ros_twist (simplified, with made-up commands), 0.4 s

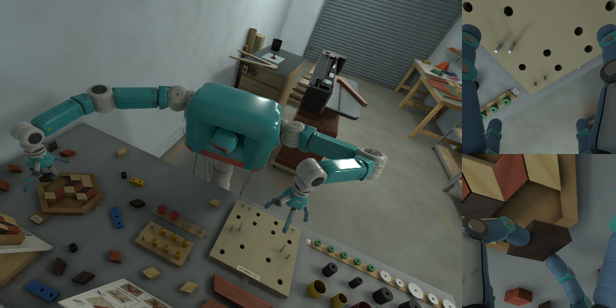R 479 -628 85, 0 -1 -100, -8 -100 1, 27, tips 0 -21 112, 87 0 116, 0 19 112, -88 0 115. L 389 308 238, 0 0 -100, 0 -100 0, 126, tips 0 73 123, 73 0 123, 0 -73 123, -73 0 123. Base. Camera 923 103 893, -75 -6 -66, -25 95 19

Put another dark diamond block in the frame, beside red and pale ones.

right_twist: {linear: {x: 0.037, y: 0.050, z: -0.053}, angular: {x: 0.00, y: 0.00, z: -0.11}}
right_gripper: {position: 0.012}
right_thumb: {thumb_x: 0.000, thumb_y: 0.005, thumb_z: -0.004}
right_index: {index_x: -0.015, index_y: 0.000, index_z: 0.008}
right_middle: {middle_x: 0.000, middle_y: -0.006, middle_z: -0.005}
right_ring: {ring_x: 0.017, ring_y: 0.000, ring_z: 0.010}
left_twist: {linear: {x: 0.000, y: 0.000, z: 0.000}, angular: {x: 0.00, y: 0.00, z: 0.00}}
left_gripper: {position: 0.126}
left_thumb: {thumb_x: 0.000, thumb_y: 0.000, thumb_z: 0.000}
left_index: {index_x: 0.000, index_y: 0.000, index_z: 0.000}
left_middle: {middle_x: 0.000, middle_y: 0.000, middle_z: 0.000}
left_ring: {ring_x: 0.000, ring_y: 0.000, ring_z: 0.000}
cmd_vel: {linear: {x: 0.000, y: 0.000}, angular: {z: 0.000}}
